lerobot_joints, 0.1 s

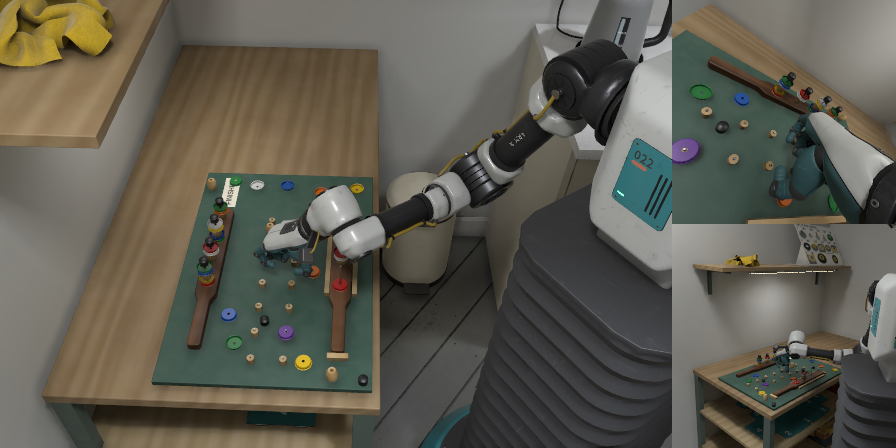R joints -3 27 100 -4 -76 59, 404 -450 55, -1 0 -100, 62 -78 0, 24, tips 16 20 106, 17 74 108, 6 44 74, -10 40 66, -22 39 60. Torso joints 441. Base. Camera 769 324 1048, -37 -60 -71, -85 53 0
{"j1.pos": -3.2, "j2.pos": 26.9, "j3.pos": 99.9, "j4.pos": -4.3, "j5.pos": -75.6, "j6.pos": 58.5, "grip.pos": 25, "thumb_x.pos": 16.2, "thumb_y.pos": 20.0, "thumb_z.pos": 106.2, "index_x.pos": 16.7, "index_y.pos": 73.7, "index_z.pos": 107.9, "middle_x.pos": 6.4, "middle_y.pos": 43.6, "middle_z.pos": 73.8, "ring_x.pos": -9.6, "ring_y.pos": 39.9, "ring_z.pos": 65.9, "little_x.pos": -21.5, "little_y.pos": 39.2, "little_z.pos": 59.5, "t1.pos": 440.6, "forward.pos": 0.0, "left.pos": 0.0, "turn_left.pos": 0.0}

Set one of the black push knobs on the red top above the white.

{"j1.pos": 0.9, "j2.pos": 24.1, "j3.pos": 95.4, "j4.pos": -3.0, "j5.pos": -69.5, "j6.pos": 48.0, "grip.pos": 25, "thumb_x.pos": 16.2, "thumb_y.pos": 20.0, "thumb_z.pos": 106.2, "index_x.pos": 16.5, "index_y.pos": 74.1, "index_z.pos": 108.3, "middle_x.pos": 6.4, "middle_y.pos": 43.6, "middle_z.pos": 73.9, "ring_x.pos": -9.6, "ring_y.pos": 39.9, "ring_z.pos": 66.0, "little_x.pos": -21.2, "little_y.pos": 39.2, "little_z.pos": 58.9, "t1.pos": 440.6, "forward.pos": 0.0, "left.pos": -0.1, "turn_left.pos": 0.0}
